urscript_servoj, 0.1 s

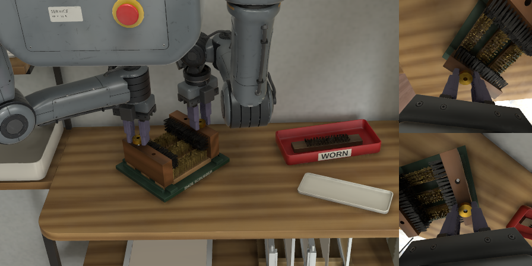R joints 4 -2 -9 86 -72 -92 -141, 387 -106 116, 0 0 -100, 68 -74 0, 27. L joints 1 5 -53 94 70 -94 148, 310 45 119, 0 0 -100, -28 -96 0, 29. Torso joints 605. Base. Camera -925 -237 985, 82 8 -57, 7 -100 -5
servoj([0.0772, -0.0362, -0.1592, 1.4934, -1.2599, -1.5974, -2.4644]) # right
rq_move(182) # right
servoj([0.0188, 0.0827, -0.9324, 1.6468, 1.2216, -1.6375, 2.5753]) # left
rq_move(177) # left
set_torso([0.605])
set_base([0.000, 0.000, 0.0000])

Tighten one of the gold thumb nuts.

servoj([0.0660, -0.0362, -0.1617, 1.5061, -1.2063, -1.5991, -2.3980]) # right
rq_move(255) # right
servoj([0.0014, 0.0792, -0.9103, 1.6509, 1.1641, -1.6227, 2.4932]) # left
rq_move(255) # left
